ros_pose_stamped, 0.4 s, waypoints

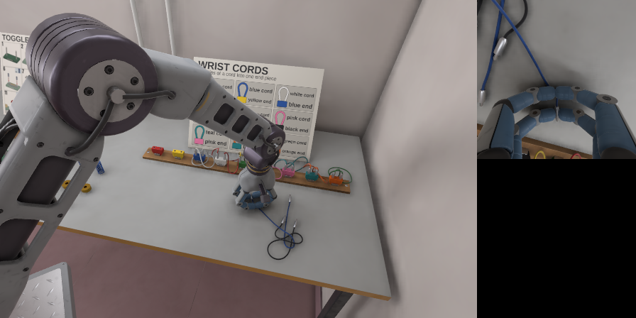R 899 143 0, 1 5 -100, -96 27 1, 0, tips 18 -8 129, 18 6 129, -18 10 130, -18 -9 130. Camera 601 -259 622, 38 63 -67, 87 -49 3
pose: {position: {x: 0.8990, y: 0.1434, z: -0.0004}, orientation: {x: -0.603, y: 0.798, z: 0.017, w: 0.017}}
gripper: {position: 0.0000}
thumb: {thumb_x: 0.0184, thumb_y: -0.0081, thumb_z: 0.1290}
index: {index_x: 0.0184, index_y: 0.0056, index_z: 0.1287}
middle: {middle_x: -0.0184, middle_y: 0.0096, middle_z: 0.1298}
ring: {ring_x: -0.0184, ring_y: -0.0094, ring_z: 0.1299}

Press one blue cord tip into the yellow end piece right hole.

pose: {position: {x: 0.8991, y: 0.1429, z: -0.0003}, orientation: {x: -0.602, y: 0.798, z: 0.014, w: 0.024}}
gripper: {position: 0.0206}
thumb: {thumb_x: 0.0184, thumb_y: -0.0185, thumb_z: 0.1305}
index: {index_x: 0.0184, index_y: 0.0176, index_z: 0.1302}
middle: {middle_x: -0.0184, middle_y: 0.0179, middle_z: 0.1306}
ring: {ring_x: -0.0184, ring_y: -0.0187, ring_z: 0.1305}
